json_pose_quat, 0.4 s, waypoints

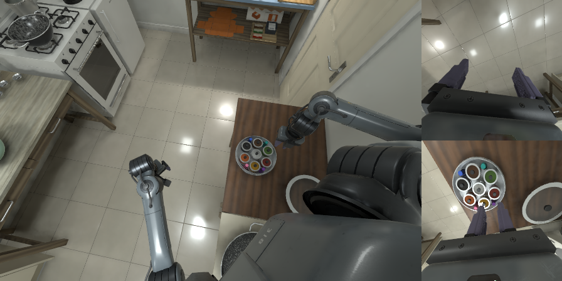R 149 -453 255, 0 0 -100, -89 -45 0, 26. L 461 33 187, 0 0 -100, 0 100 0, 94. Base. Camera 199 -40 978, 25 -26 -93, -72 -69 0
{"right": {"position": [0.149, -0.453, 0.255], "rotation": [0.003, -0.853, 0.523, 0.000], "gripper": 0.026}, "left": {"position": [0.461, 0.033, 0.187], "rotation": [0.000, 0.000, -1.000, 0.000], "gripper": 0.094}, "base": [0.000, 0.000, 0.000]}

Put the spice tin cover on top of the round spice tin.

{"right": {"position": [0.150, -0.452, 0.255]}, "left": {"position": [0.462, 0.034, 0.187]}, "base": [0.047, 0.095, -0.149]}
